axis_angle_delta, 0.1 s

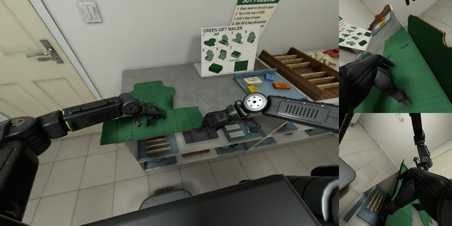R 344 -229 77, 14 19 -97, -2 98 19, 61, tips 13 -11 103, 13 88 104, 5 37 63, -8 34 55, -18 33 50. L 483 -22 10, 1 -1 -100, -27 96 -1, 62, tips 13 12 103, 13 -88 104, 5 -37 62, -8 -34 56, -18 -33 50. Base. Head -12 52. Camera 121 -16 534, 60 -13 -79, -21 -98 0

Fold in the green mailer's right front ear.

right position: 0.1 -0.3 -0.3; rotation: -0.86 0.50 -0.10 0.8; gripper: 6.1; thumb: 0.0 -0.1 0.0; index: 0.0 0.1 -0.1; middle: 0.0 0.0 0.0; ring: 0.0 0.0 0.0; little: 0.1 0.0 0.0
left position: 0.0 0.1 -1.4; rotation: 0.04 0.18 -0.98 0.9; gripper: 4.7; thumb: -0.9 -2.6 0.3; index: 0.4 1.3 0.3; middle: 0.1 0.0 0.1; ring: 0.0 0.0 0.0; little: 0.0 0.0 0.0
base: 0.0 0.0 0.0
